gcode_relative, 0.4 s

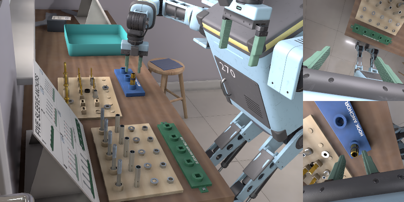R 376 -342 110, 1 0 -100, -92 39 -1, 41. L 367 278 419, 0 0 -100, 0 -100 0, 110. Base. Camera 907 907 689, -40 -79 -47, -91 41 9

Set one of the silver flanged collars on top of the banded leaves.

T1 G91 G1 X74.7 Y-22.6 Z-5.6 A-0.1 B0.7 C1.6 S40.6
